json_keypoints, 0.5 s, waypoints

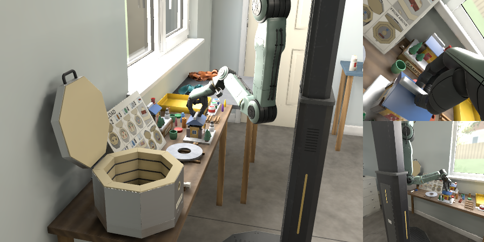R 418 -286 133, 11 -17 -98, 99 3 10, 9, tips 19 41 148, 31 69 150, 8 70 150, -14 51 67. Base. Camera -12 1526 846, 25 -89 -38, -96 -27 1
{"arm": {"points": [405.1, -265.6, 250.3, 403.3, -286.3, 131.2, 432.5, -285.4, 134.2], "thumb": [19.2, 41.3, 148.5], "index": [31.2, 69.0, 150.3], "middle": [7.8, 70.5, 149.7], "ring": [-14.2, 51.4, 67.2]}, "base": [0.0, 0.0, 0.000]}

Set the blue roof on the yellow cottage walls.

{"arm": {"points": [403.9, -265.4, 244.5, 407.8, -285.0, 125.8, 427.7, -285.1, 128.1], "thumb": [20.4, 53.5, 144.9], "index": [29.6, 61.7, 147.7], "middle": [7.5, 66.1, 148.0], "ring": [-13.7, 51.0, 67.4]}}
